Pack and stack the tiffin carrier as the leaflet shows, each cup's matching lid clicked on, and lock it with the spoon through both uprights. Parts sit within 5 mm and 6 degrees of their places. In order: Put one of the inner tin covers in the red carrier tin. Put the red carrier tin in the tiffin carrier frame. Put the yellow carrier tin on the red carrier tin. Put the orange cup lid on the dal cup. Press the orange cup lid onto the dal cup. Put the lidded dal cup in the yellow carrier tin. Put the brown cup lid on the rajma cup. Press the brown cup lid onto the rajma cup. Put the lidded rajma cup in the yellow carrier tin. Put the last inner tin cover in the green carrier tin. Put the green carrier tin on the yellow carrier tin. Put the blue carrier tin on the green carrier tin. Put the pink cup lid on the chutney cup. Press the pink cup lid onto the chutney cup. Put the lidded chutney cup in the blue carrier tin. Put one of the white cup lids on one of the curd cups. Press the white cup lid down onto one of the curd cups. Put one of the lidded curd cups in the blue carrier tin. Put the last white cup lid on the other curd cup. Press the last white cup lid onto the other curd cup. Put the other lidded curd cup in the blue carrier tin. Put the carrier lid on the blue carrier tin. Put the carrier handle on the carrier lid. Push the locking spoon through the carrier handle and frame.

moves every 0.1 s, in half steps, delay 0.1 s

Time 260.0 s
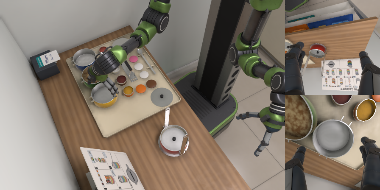C557 R441758429500600500590500456126t500424645i512574647m488574647e507712492 L591731355458591492519500402126t500575645i512426647m488426647e603726450

hold
hold
R506498471
R512498441501498498500
R515498418
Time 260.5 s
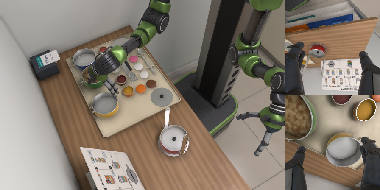C557 R442758427500600500590500456126t500424645i512574647m488574647e506710489 L591731355458591492519500402126t500575645i512426647m488426647e603726450

R515500422
R511500447
hold
hold
hold
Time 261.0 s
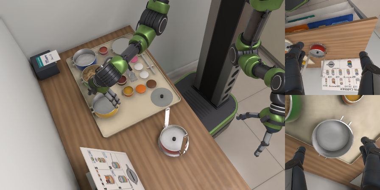C557 R444759414500600501590500457126t500424645i512574647m488574647e504704481 L591731355458591492519500402126t500575645i512426647m488426647e603726450

hold
R499520502
R499540502
R501554503
R500550504
